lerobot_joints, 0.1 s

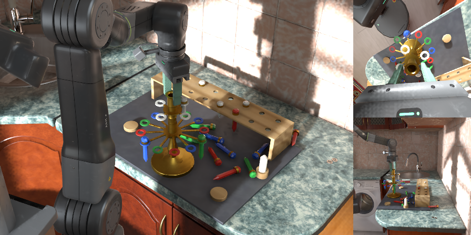R joints -5 15 90 0 74 -133, 463 -28 256, 0 0 -100, 67 75 0, 48. Torso joints 496. Base. Camera -538 -454 996, 74 30 -60, 38 -92 0
{"j1.pos": -5.2, "j2.pos": 15.3, "j3.pos": 90.3, "j4.pos": 0.0, "j5.pos": 74.5, "j6.pos": -133.0, "grip.pos": 43, "t1.pos": 495.9, "forward.pos": 0.0, "left.pos": 0.0, "turn_left.pos": 0.0}

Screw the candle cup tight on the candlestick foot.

{"j1.pos": -5.3, "j2.pos": 15.2, "j3.pos": 90.4, "j4.pos": 0.0, "j5.pos": 74.4, "j6.pos": -147.9, "grip.pos": 37, "t1.pos": 495.8, "forward.pos": 0.0, "left.pos": 0.0, "turn_left.pos": 0.0}
